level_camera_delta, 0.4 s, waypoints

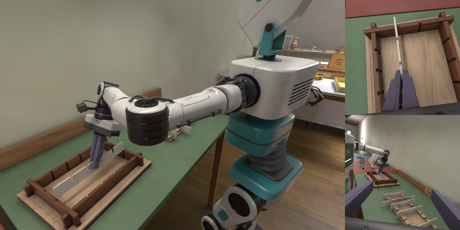R 393 213 1054, -91 7 -41, -42 -3 91, 128. L -266 442 496, -21 90 -37, -86 0 50, 3. Base. Camera 538, 1 44 90, 100 -2 0

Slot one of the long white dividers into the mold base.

L499514500500500500498 B500500500
